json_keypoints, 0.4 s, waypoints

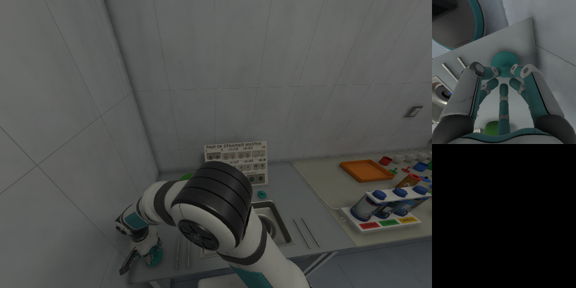R 309 421 925, 0 0 -100, 96 28 0, 23, tips 0 -21 146, 18 -6 145, 11 15 145, -11 15 145, -18 -6 145. Base. Camera 28 178 1648, 82 -10 -57, -13 -99 0
{"arm": {"points": [308.8, 421.0, 1045.1, 288.8, 414.9, 925.0, 329.7, 426.6, 925.2], "thumb": [0.0, -21.3, 145.7], "index": [17.5, -5.8, 145.1], "middle": [11.0, 14.7, 144.9], "ring": [-10.8, 14.6, 145.1], "little": [-18.1, -5.9, 145.3]}, "base": [0.0, 0.0, 0.000]}

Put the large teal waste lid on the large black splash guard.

{"arm": {"points": [308.8, 421.5, 1042.7, 285.2, 414.3, 922.6, 333.4, 428.1, 922.8], "thumb": [0.0, -23.0, 147.3], "index": [22.2, -7.4, 146.7], "middle": [14.0, 18.2, 147.2], "ring": [-13.1, 18.4, 146.7], "little": [-22.2, -7.5, 147.0]}, "base": [0.0, 0.1, 0.000]}
